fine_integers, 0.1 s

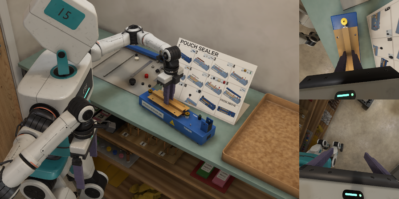R 260 -340 265, 0 0 -100, 0 -100 0, 128. L 452 280 95, 0 0 -100, 56 83 0, 21. Base. Camera 581 -1134 1250, -12 77 -63, 98 18 3
26049,-33971,26499,-31412,2,4,12800,45191,28000,9521,9205,30024,-13,2093,0,0,0

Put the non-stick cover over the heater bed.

26046,-33971,26500,-31414,0,3,12800,45169,28046,9021,9200,30027,-16,1478,0,6,2
